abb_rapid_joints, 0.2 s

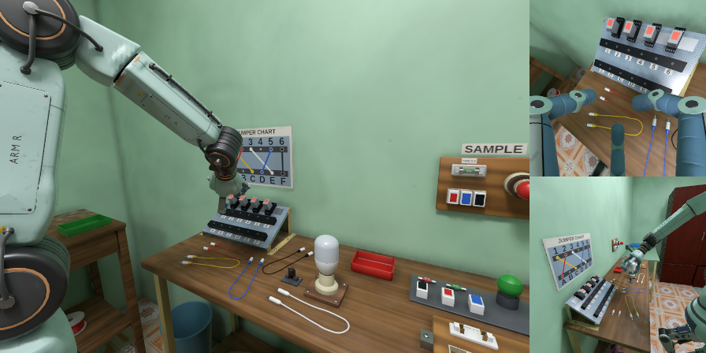R joints 19 -4 125 69 48 27, 443 18 213, 53 51 -68, 9 -83 -55, 47, tips 0 -39 141, 24 14 133, -24 14 133. Torso joints 172. Base. Camera -100 -491 418, 82 55 -19, 55 -84 -5
MoveAbsJ [19.4,-3.8,124.7,69.3,47.9,27.2], vmax, fine, tool0;
g_MoveTo 47.3;
Set_thumb [0.0,-38.8,141.1];
Set_index [24.4,13.9,132.9];
Set_middle [-24.2,14.0,133.0];
Set_torso [171.6];
Set_base [0.0,0.0,0.0];

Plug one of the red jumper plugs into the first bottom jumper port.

MoveAbsJ [19.6,-3.7,124.8,69.4,47.9,27.1], vmax, fine, tool0;
g_MoveTo 26.9;
Set_thumb [0.0,-27.4,132.6];
Set_index [16.9,9.6,132.9];
Set_middle [-16.6,9.7,132.9];
Set_base [-0.2,0.0,0.0];
